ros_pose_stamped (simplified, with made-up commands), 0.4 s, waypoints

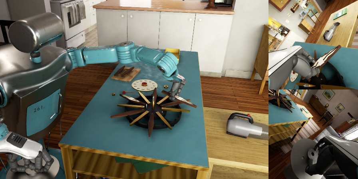R 519 -342 163, 1 0 -100, 91 42 0, 20, tips 16 22 107, 18 69 108, 6 45 62. L 719 290 139, -9 3 -100, -19 -98 -1, 7, tips 16 -31 124, 17 -63 125, 7 -44 63. Base. Camera 958 -619 655, -39 79 -47, 89 45 1
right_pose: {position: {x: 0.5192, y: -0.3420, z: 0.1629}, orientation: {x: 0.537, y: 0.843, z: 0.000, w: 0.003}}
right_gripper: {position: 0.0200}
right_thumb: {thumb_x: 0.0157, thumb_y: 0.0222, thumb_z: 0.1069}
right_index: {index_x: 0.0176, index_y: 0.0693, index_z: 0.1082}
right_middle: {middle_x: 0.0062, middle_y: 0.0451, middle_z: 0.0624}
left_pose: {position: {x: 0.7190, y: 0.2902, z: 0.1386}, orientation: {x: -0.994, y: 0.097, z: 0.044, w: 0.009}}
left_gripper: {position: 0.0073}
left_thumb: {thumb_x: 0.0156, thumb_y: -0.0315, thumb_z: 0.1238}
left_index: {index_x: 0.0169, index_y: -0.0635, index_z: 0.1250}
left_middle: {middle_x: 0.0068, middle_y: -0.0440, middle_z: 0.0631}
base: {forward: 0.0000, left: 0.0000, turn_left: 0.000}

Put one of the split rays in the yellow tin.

right_pose: {position: {x: 0.5191, y: -0.3419, z: 0.1636}, orientation: {x: 0.537, y: 0.843, z: 0.000, w: 0.003}}
right_gripper: {position: 0.0051}
right_thumb: {thumb_x: 0.0171, thumb_y: 0.0335, thumb_z: 0.1021}
right_index: {index_x: 0.0191, index_y: 0.0557, index_z: 0.1020}
right_middle: {middle_x: 0.0062, middle_y: 0.0444, middle_z: 0.0625}
left_pose: {position: {x: 0.7188, y: 0.2903, z: 0.1411}, orientation: {x: -0.994, y: 0.097, z: 0.045, w: 0.010}}
left_gripper: {position: 0.0000}
left_thumb: {thumb_x: 0.0196, thumb_y: -0.0555, thumb_z: 0.1148}
left_index: {index_x: 0.0195, index_y: -0.0411, index_z: 0.1162}
left_middle: {middle_x: 0.0068, middle_y: -0.0450, middle_z: 0.0631}
